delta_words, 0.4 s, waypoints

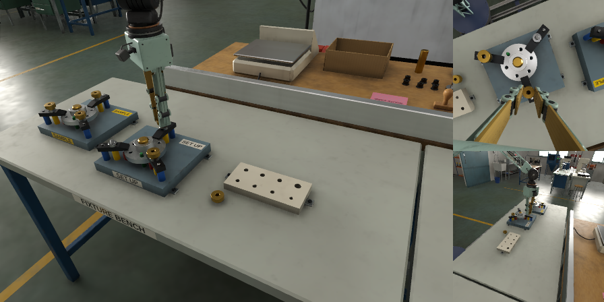R -218 453 830, 0 100 0, -53 0 85, 32. Base. Camera 579, -3 58 81, 100 5 0

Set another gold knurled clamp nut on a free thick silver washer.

R down 3 cw 39 close 10 B500500500
